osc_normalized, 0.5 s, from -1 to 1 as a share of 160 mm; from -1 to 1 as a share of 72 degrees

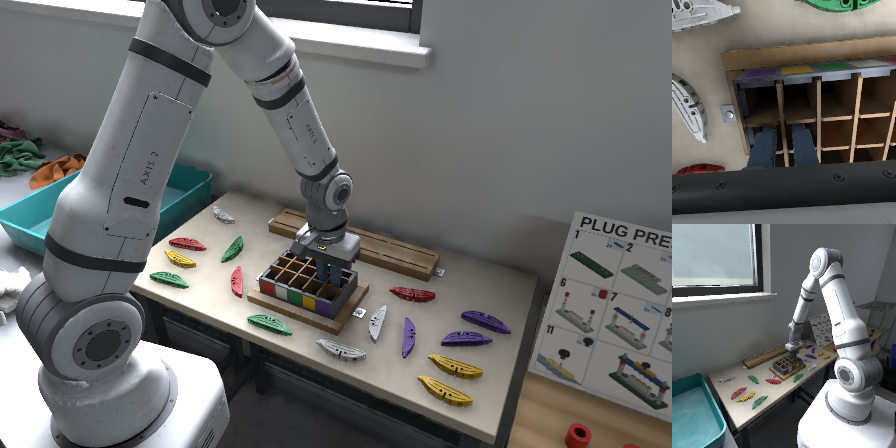R 437 -185 51, 2 0 -100, 17 99 0, 15. Base. Camera -243 -420 688, 78 25 -57, 31 -95 0

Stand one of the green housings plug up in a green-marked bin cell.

[-0.129, 0.041, 0.242, 0.048, -0.020, 0.228, 0.46, 0.000, 0.000, 0.000]
